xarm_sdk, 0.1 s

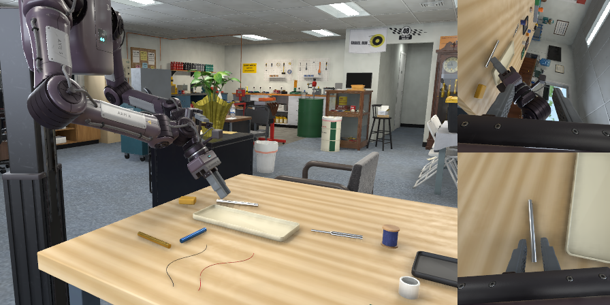R 496 -166 33, 57 -19 -80, -32 -95 0, 22. L 430 19 183, 44 -89 -10, 13 -5 99, 60. Camera 486 -1172 334, 2 98 -18, 100 -2 1
right.set_servo_cartesian([496.0, -165.9, 32.9, 179.9, -36.9, -18.3])
right.set_gripper_position(168)
left.set_servo_cartesian([430.5, 19.4, 182.6, 96.1, 5.4, 26.6])
left.set_gripper_position(464)

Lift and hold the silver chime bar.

right.set_servo_cartesian([493.0, -182.0, 67.4, 179.1, -36.0, -14.8])
left.set_servo_cartesian([433.3, 2.3, 175.0, 101.4, 0.2, 25.9])
